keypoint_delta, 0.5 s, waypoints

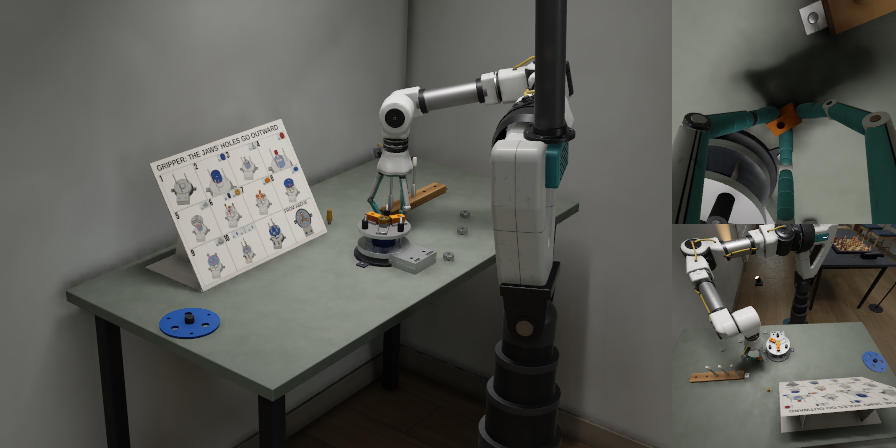R 146 1021 2332, 0 100 0, 100 0 -1, 21, tips 0 -13 200, 18 11 199, -13 10 202. Base. Camera 1043, 0 40 92, 100 -1 0

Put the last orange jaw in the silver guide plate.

R508489530515500500485500500t500507498i497498499m505495498
